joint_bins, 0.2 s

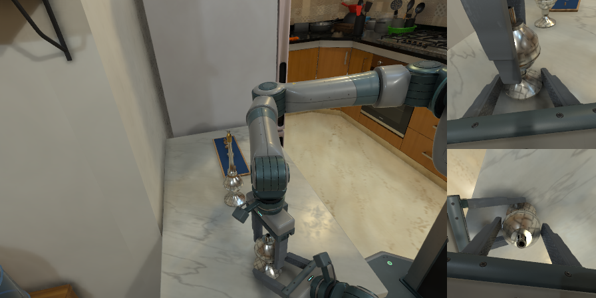R joints 86 30 -92 97 86 -86 -121, 621 -132 76, 0 0 -100, 14 -99 0, 82. L joints 35 16 -49 98 -120 48 -24, 620 -128 17, 29 -84 -46, -95 -32 0, 78. Torso joints 656. Base. Camera 823 232 667, -24 -81 -54, -94 34 -9

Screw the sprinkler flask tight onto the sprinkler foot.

130 128 125 128 130 130 45 163 128 128 128 128 128 128 128 136 127 128 128 128
